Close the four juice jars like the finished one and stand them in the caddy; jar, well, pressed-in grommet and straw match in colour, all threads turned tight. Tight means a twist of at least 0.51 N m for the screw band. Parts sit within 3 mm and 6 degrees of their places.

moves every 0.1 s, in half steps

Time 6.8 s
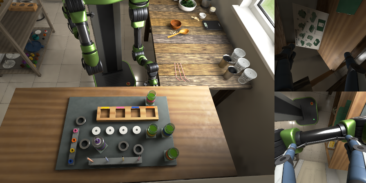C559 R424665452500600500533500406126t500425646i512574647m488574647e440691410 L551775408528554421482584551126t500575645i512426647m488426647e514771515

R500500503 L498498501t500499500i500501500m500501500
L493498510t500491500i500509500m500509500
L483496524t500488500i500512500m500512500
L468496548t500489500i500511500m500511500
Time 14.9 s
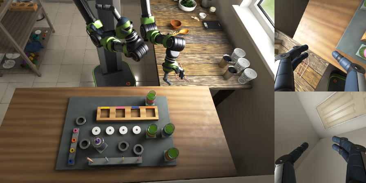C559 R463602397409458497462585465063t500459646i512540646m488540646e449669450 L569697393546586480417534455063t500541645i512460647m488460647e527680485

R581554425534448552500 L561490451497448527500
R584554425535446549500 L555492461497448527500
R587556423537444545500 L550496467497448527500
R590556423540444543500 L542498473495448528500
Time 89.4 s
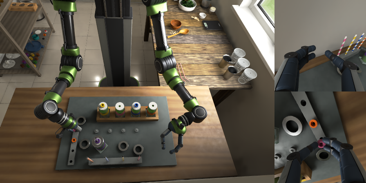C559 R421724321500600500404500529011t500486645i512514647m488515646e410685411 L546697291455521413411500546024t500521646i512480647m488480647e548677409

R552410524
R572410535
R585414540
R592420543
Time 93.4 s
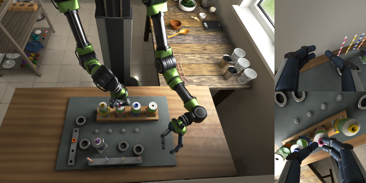C559 R485694349500600500404500530008t500487644i512513646m488511646e433685417 L546697291455521413411500546024t500521646i512480647m488480647e548677409

R497502502t500501502i500497501
R498502501t500501500i500499500m500499500
R498504501t500507497i500494498m500494498
R500512503t500502499i500498499m500498499
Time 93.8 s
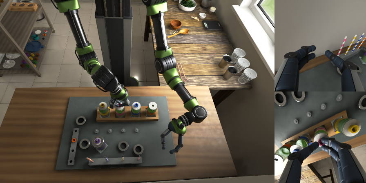C559 R485695348500600500404500530002t500490644i512509646m488508646e433685418 L546697292455521413411500546024t500521646i512480647m488480647e548677409

R498518504t500506498i500495498m500496498
R498522504t500508497i500494498m500494498
R497526502t500509496i500494498m500494498
R498526501
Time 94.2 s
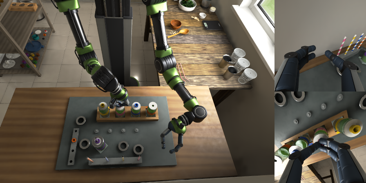C559 R484696349500600500404501530000t500492643i512505643m488504643e432686418 L546697292455521413411500546024t500521646i512480647m488480647e548677409

R498526501
hold
hold
R500526503
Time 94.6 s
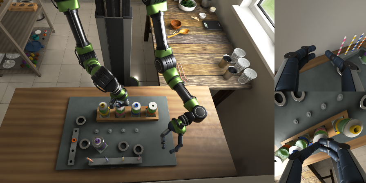C559 R484696349501600500404501530000t500492643i512505643m488505643e432686418 L546697292455521413411500546024t500521646i512480647m488480647e548677409

R500530503
R500532503
R500534503
hold
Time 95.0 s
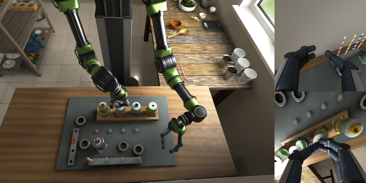C559 R484696349501600499405501530000t500492643i512505643m488505643e432686418 L546697292455521413411500546024t500521646i512480647m488480647e548677409

hold
R500512503m500496500
R500492503t500502499i500502502m500501502
R500476503t500492501i500511503m500511503
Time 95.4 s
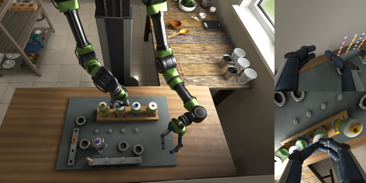C559 R485696348500600500404500530000t500493643i512506644m488505644e432686418 L546697291455521413411500546024t500521646i512480647m488480647e548677409

R497462502500502500500t500485502i500517503m500517503
R482462496499508498500t500484503i500516502m500517502
R461474483499514498500m500511501
R432488463500526500500
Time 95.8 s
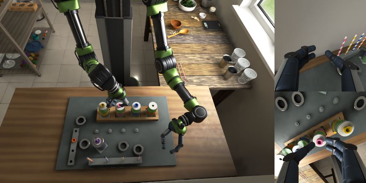C559 R481691346501600500406501535028t500477645i512522646m488522647e433685416 L546697292455521413411500546024t500521646i512480647m488480647e548677409

R408500443500538500500
R394510431500546500500
R388518430500548500500
R388528432498546501500
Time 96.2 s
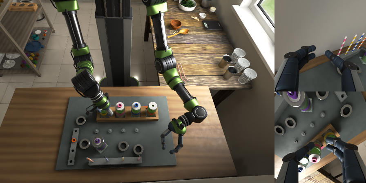C559 R463693334501600501419500559030t500476646i512523646m488523647e427685413 L546697291455521413411500546024t500521646i512480647m488480647e548677409

R389536434498546501500
R392546435498546501500
R395552435498544501500
R395558435498544501500
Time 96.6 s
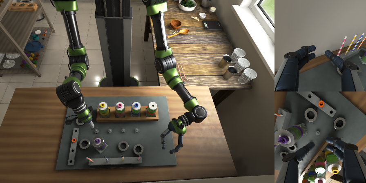C559 R443701322501600500439500579030t500476646i512523646m488523647e421685412 L546697292455521413411500546024t500521646i512480647m488480647e548677409

R398560435498544501500
R399562437500544500500
R404564441500540500500
R422566452498532501500
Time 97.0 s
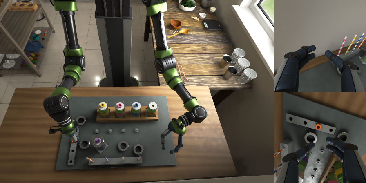C559 R426713310501600501462499592030t500476646i512523646m488523647e415684409 L546697291455521413411500546024t500521646i512480647m488480647e548677409

R444562466498524501500
R468550483498514501500
R485536493
R497522500498502501500
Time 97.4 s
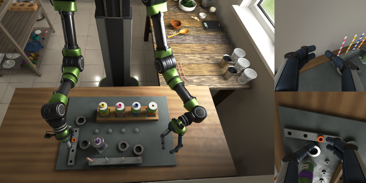C559 R420721307501600501470500595030t500476646i512523646m488523647e413683408 L546697291455521413411500546024t500521646i512480647m488480647e548677409

R500512503
R501504502
hold
hold
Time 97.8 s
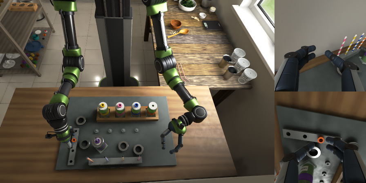C559 R420722307500600500470500595030t500476646i512523646m488523647e414683409 L546697292455521413411500546024t500521646i512480647m488480647e548677409

hold
R500512503
R501524502
R501532502
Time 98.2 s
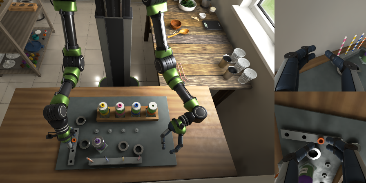C559 R421725307500600500470500595030t500476646i512523646m488523647e414684409 L546697292455521413411500546024t500521646i512480647m488480647e548677409

R501530502
R500524503498500501500
R498514501
R498506501
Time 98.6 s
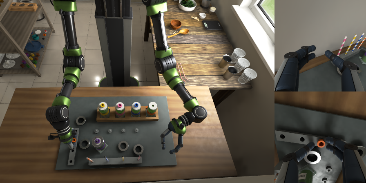C559 R421729307500600500470500595030t500476646i512523646m488523647e414684410 L546697291455521413411500546024t500521646i512480647m488480647e548677409

hold
hold
Rt500504500i500496500m500496500
Rt500505500i500495500m500495500
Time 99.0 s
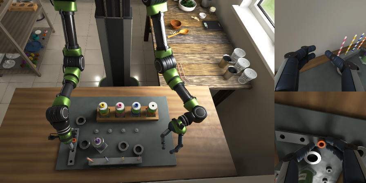C559 R421729306500600500470500595027t500478646i512522646m488522647e414684410 L546697291455521413411500546024t500521646i512480647m488480647e548677409

Rt500505500m500495500
Rt500505500i500495500m500495500
Rt500505500i500495500m500495500
Rt500505500i500495500m500495500
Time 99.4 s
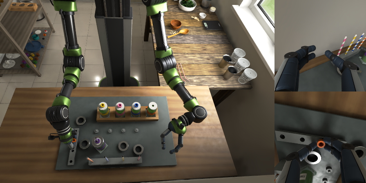C559 R421729306500600500470500595016t500483646i512516647m488517647e414684410 L546697291455521413411500546024t500521646i512480647m488480647e548677409

Rt500501500i500495500m500495500
Rt500503499i500499499m500498499
Rt500508497i500495498m500495498
Rt500513494i500492496m500491496
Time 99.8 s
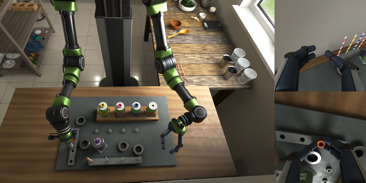C559 R421729307500600500470500595014t500485646i512515646m488515647e414684410 L546697292455521413411500546024t500521646i512480647m488480647e548677409

R500498503t500514494i500491497m500490496
R500488503i500490497m500489496
R500476503t500511496
R505452504500498500500
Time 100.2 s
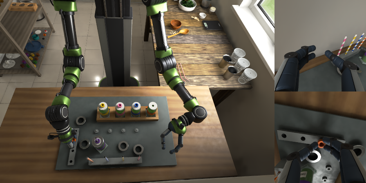C559 R421727307500600500470500595012t500486645i512514646m488515647e414684410 L546697291455521413411500546024t500521646i512480647m488480647e548677409

R516432508500496500500
R543418519500490500500t500507498i500494498m500492497
R568416530500484500500
R589424539502480499500t500508497
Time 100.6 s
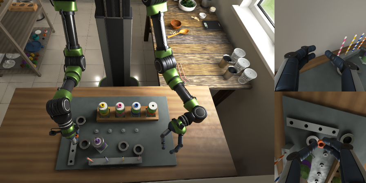C559 R429713310500600499463500593012t500485645i512514646m488515647e416684409 L546697291455521413411500546024t500521646i512480647m488480647e548677409

R600432544502478499500t500510496i500493497m500491497
R606440545502476499500t500511496i500492497
R609446545500474500500t500512495i500491496m500490496
R611452546500474500500t500510496i500493497m500491497
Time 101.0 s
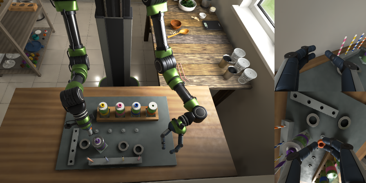C559 R448703318499600499450500586012t500486645i512514646m488515647e422684410 L546697292455521413411500546024t500521646i512480647m488480647e548677409

R612458548500474500500t500509497i500494498m500492497
R614462546502474499500t500508497
R615468548502474499500
R615470548502474499500
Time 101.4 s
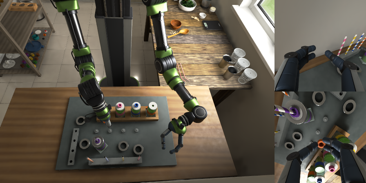C559 R467697325499600500438500579012t500486645i512514646m488515647e429683410 L546697292455521413411500546024t500521646i512480647m488480647e548677409

R616474550499474498500
R616474550499474498500
R616478550502472499500
R616480550502472499500
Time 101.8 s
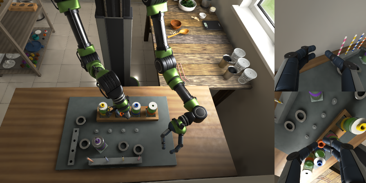C559 R491692334499600500424500565012t500486645i512514646m488515647e438681410 L546697292455521413411500546024t500521646i512480647m488480647e548677409

R616482550502472499500
R616488550500474500500
R616492550499474498500
R616498550499474498500
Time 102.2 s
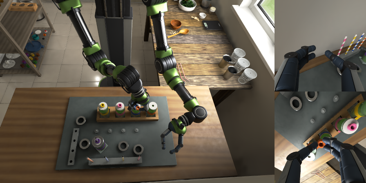C559 R512690343499600500415500552012t500486645i512514646m488515647e448677411 L546697291455521413411500546024t500521646i512480647m488480647e548677409

R612502548500474497500
R595506540502478499500
R574508531500482500500
R548508522499488498500t500509497i500493497m500491497
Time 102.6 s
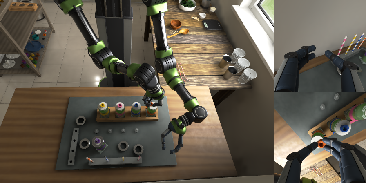C559 R529692349499600500408499540012t500486645i512514646m488515647e456673411 L546697292455521413411500546024t500521646i512480647m488480647e548677409

R529508516499492498500
R511506509
R503504505
hold
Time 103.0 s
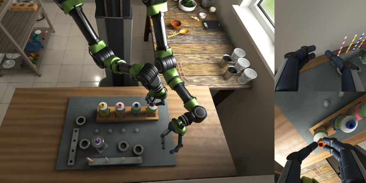C559 R532693351500600500407500538012t500485645i512514646m488515647e458672412 L546697292455521413411500546024t500521646i512480647m488480647e548677409

hold
Rt500508497i500494498m500492497
R498498501
hold
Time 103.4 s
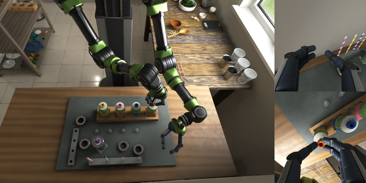C559 R532693351500600500407500538012t500485645i512514646m488515646e458672412 L546697292455521413411500546024t500521646i512480647m488480647e548677409

R498500501
R497508502
R497518502
R497524502
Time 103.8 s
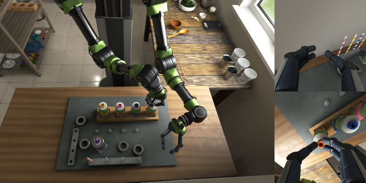C559 R532695351500600500407500538012t500485645i512514646m488515646e457673412 L546697291455521413411500546024t500521646i512480647m488480647e548677409

R498524501
R498518501
R498512501t500506498i500496499m500494498
R497504502t500502499i500499499m500498499
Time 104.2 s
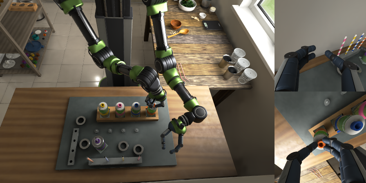C559 R532698351500600500407500538012t500485645i512514646m488515646e457673413 L546697292455521413411500546024t500521646i512480647m488480647e548677409

R497502502t500499500i500501500m500501500
R497500502t500498500i500502500m500502500
R498496501t500497500i500503500m500504500
R497488502t500497500i500504500m500504500
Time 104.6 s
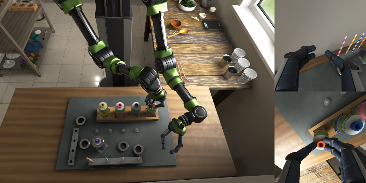C559 R532698351500600500407500538018t500482645i512517646m488518646e457674413 L546697291455521413411500546024t500521646i512480647m488480647e548677409

R497478502t500501500i500500501m500499500
R498476504502500499500t500506498i500496499m500495499
R500480503t500510497i500493498m500491498
R500488503t500504500i500496500m500496500
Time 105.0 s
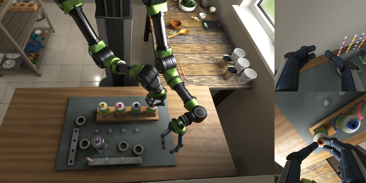C559 R532695351500600500407500538008t500488643i512513645m488513645e457673412 L546697292455521413411500546024t500521646i512480647m488480647e548677409

R498492501t500501502i500498501m500497501
R497496502t500500502i500499501m500498501
R497500502t500499500i500501500m500501500
R497502502t500506498i500496499m500496499
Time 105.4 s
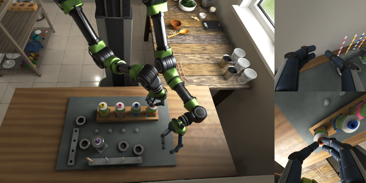C559 R532694351500600501407500538007t500488645i512513646m488512646e458672412 L546697291455521413411500546024t500521646i512480647m488480647e548677409

R498504501t500501500i500498500m500499500
Rt500503499m500497499
R498504501t500506497i500495498m500495498
R497510502t500498501i500500501m500500501
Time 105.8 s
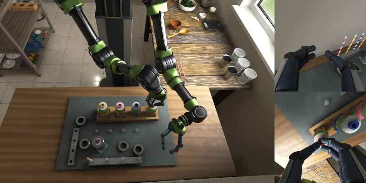C559 R532695351500600501407500538000t500493643i512509645m488508645e457673412 L546697291455521413411500546024t500521646i512480647m488480647e548677409

R497516502i500500501
R498520504
R498526504i500502502m500503502
R497528502500500500500i500503502m500504502
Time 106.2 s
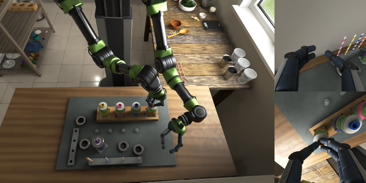C559 R532696351501600500408501538001t500489645i512507645m488507645e457673412 L546696292455521413411500546024t500521646i512480647m488480647e548677409

R498530501i500504503m500505503
Ri500505503m500506503
hold
Ri500506504m500507504
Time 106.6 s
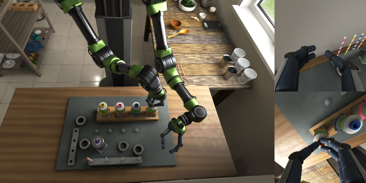C559 R532696351501600499408501538002t500489645i512508645m488508645e457673412 L546697292455521413411500546024t500521646i512480647m488480647e548677409

Rm500507504
Ri500506504m500507504
R497526502t500495500i500512504m500513504
R497510502t500487500i500522504m500523504
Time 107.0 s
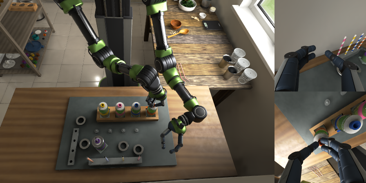C559 R532696351501600499408501538006t500487646i512510645m488509645e457673412 L546697292455521413411500546024t500521646i512480647m488480647e548677409

R497492502i500524504m500526504
R495476503i500525503m500527503
R492468506i500520502m500521502
R495470506i500506500m500507500
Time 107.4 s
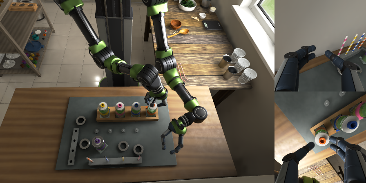C559 R532692350500600500407500538042t500476646i512534648m488535648e458672412 L546697291455521413411500546024t500521646i512480647m488480647e548677409

Ri500493499m500492499
Ri500489498m500488498
R498498501i500490498m500489498
Rm500494499
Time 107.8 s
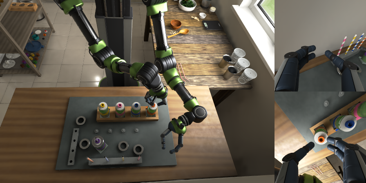C559 R532691351500600500407500538032t500476646i512525647m488525647e458672411 L546697292455521413411500546024t500521646i512480647m488480647e548677409

hold
hold
hold
hold
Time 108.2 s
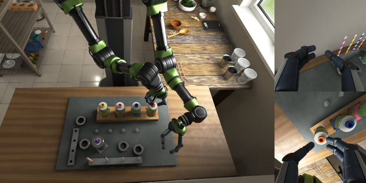C559 R532691351500600500407500538031t500476646i512524646m488523647e458672411 L546697292455521413411500546024t500521646i512480647m488480647e548677409

R497490502e500488497 L497488502e502486496
R498474501e500472497 L498472501e502470496
R498454501e502454496 L498452501e502454496
R498440504e504446495 L498440504e502448496
